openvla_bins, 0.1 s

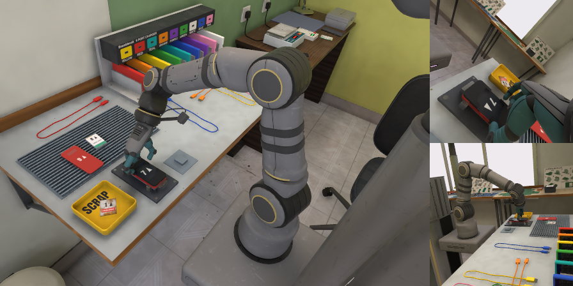R -187 60 725, -4 76 64, -56 52 -65, 33, tips 12 9 92, 13 70 92, 5 38 58. Base. Camera 586, 11 -73 -67

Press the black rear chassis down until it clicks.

133 128 131 128 128 128 104 128 128 128 128 128 128 128 128 128 128 128 128
